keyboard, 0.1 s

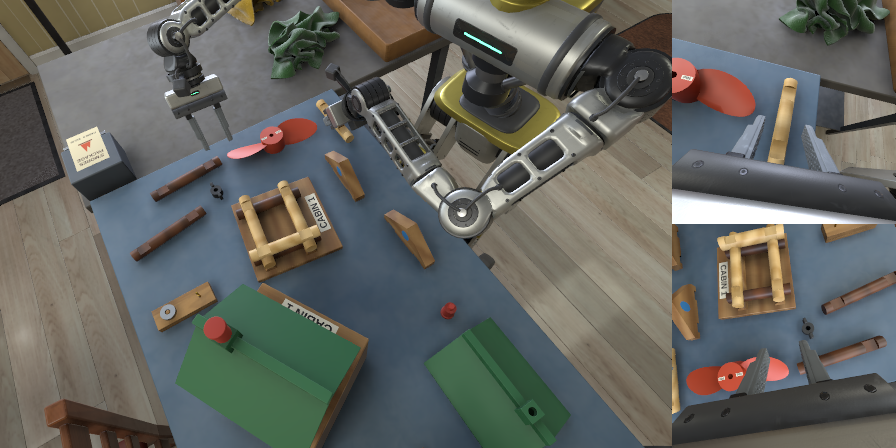R -286 656 575, 24 87 -44, -88 0 -48, 42. L -25 723 698, -33 78 53, 85 0 52, 52. Base. Camera 771, -4 88 48, 100 4 0

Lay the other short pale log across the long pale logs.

L> a2 f8 w3
